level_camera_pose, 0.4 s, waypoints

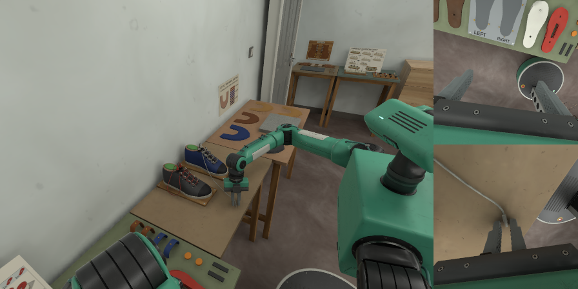R 75 798 726, 0 97 -24, 100 0 1, 15. L -102 450 117, 0 100 0, 41 0 91, 110. Base. Camera 817, -1 54 84, 100 2 0
R519699432500597476600500501015 L474612279500600500541500591110 B500500500

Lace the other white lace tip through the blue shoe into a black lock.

R519699435501575434600500501015
